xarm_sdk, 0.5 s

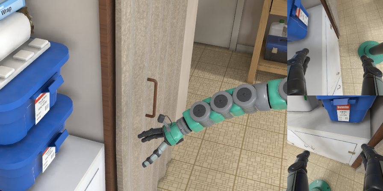R 579 -151 1101, 59 55 -59, 63 -77 -9, 126, tips 0 -75 146, 12 74 147, -12 74 147. L 519 275 1163, 31 -47 -83, -95 -17 -26, 126, tips 0 75 145, 12 -74 147, -12 -74 147. Camera 6 727 2049, 46 -68 -57, -82 -58 4
right.set_servo_cartesian([579.5, -150.7, 1100.8, -171.0, -53.2, 31.7])
right.set_gripper_position(850)
right.move_thumb(0.0, -75.1, 145.5)
right.move_index(11.5, 73.7, 146.7)
right.move_middle(-11.5, 73.7, 146.7)
left.set_servo_cartesian([518.8, 274.6, 1163.4, -162.4, -29.9, -89.1])
left.set_gripper_position(850)
left.move_thumb(0.0, 75.2, 145.4)
left.move_index(11.5, -74.1, 146.5)
left.move_middle(-11.5, -74.1, 146.5)

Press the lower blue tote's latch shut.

right.set_servo_cartesian([655.7, -78.9, 1067.7, -174.0, -68.2, 37.0])
right.move_thumb(0.0, -74.9, 145.6)
right.move_index(11.5, 73.6, 146.8)
right.move_middle(-11.5, 73.6, 146.8)
left.set_servo_cartesian([518.9, 274.6, 1163.3, -162.4, -29.9, -89.1])
